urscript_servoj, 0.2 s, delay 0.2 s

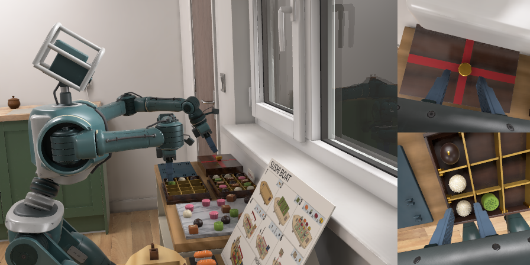R joints 91 -3 -91 88 91 -89 91, 370 108 42, 0 0 -100, 1 -100 0, 35. L joints 100 58 -99 92 80 -69 37, 576 332 90, 42 1 -91, 1 -100 0, 46. Torso joints 275. Base. Camera 249 -1777 544, 12 98 -18, 99 -13 -5
servoj([1.5859, -0.0537, -1.5844, 1.5411, 1.5903, -1.5558, 1.5852]) # right
rq_move(174) # right
servoj([1.7475, 1.0148, -1.7239, 1.6144, 1.4034, -1.2112, 0.6477]) # left
rq_move(148) # left
set_torso([0.275])
set_base([0.000, 0.000, 0.0000])

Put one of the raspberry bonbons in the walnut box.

servoj([1.5940, -0.0528, -1.5763, 1.5464, 1.5951, -1.5630, 1.5890]) # right
rq_move(159) # right
